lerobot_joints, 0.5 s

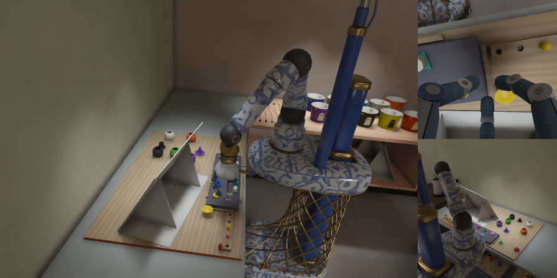R joints -78 35 -30 110 26 41 -19, 317 352 99, 0 0 -100, 63 78 0, 23, tips 0 -20 147, 17 10 147, -17 10 147. Torso joints 556. Base. Camera 309 1219 787, 8 -88 -47, -99 -12 6
{"j1.pos": -78.0, "j2.pos": 35.4, "j3.pos": -30.4, "j4.pos": 110.3, "j5.pos": 26.4, "j6.pos": 41.3, "j7.pos": -18.9, "grip.pos": 16, "thumb_x.pos": 0.0, "thumb_y.pos": -19.9, "thumb_z.pos": 146.9, "index_x.pos": 16.9, "index_y.pos": 9.6, "index_z.pos": 146.9, "middle_x.pos": -17.0, "middle_y.pos": 9.8, "middle_z.pos": 146.9, "t1.pos": 555.9, "forward.pos": 0.0, "left.pos": 0.0, "turn_left.pos": 0.0}

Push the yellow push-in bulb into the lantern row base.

{"j1.pos": -79.9, "j2.pos": 42.9, "j3.pos": -24.6, "j4.pos": 94.5, "j5.pos": 22.9, "j6.pos": 47.3, "j7.pos": -19.7, "grip.pos": 16, "thumb_x.pos": 0.0, "thumb_y.pos": -20.0, "thumb_z.pos": 146.9, "index_x.pos": 16.3, "index_y.pos": 9.5, "index_z.pos": 146.8, "middle_x.pos": -16.3, "middle_y.pos": 9.6, "middle_z.pos": 146.9, "t1.pos": 555.4, "forward.pos": 0.1, "left.pos": 0.0, "turn_left.pos": 0.0}
